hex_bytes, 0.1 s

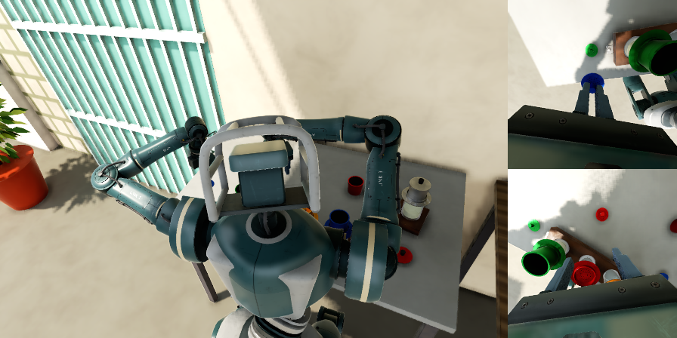R -20 758 794, -4 99 12, 95 0 31, 72. L -263 755 797, -7 100 -5, 66 0 -75, 11. Base. Camera 964, -9 67 74, 99 13 0

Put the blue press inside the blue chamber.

7ED8E48337F97DA7FF59387A9137AA800800800ED2800800800
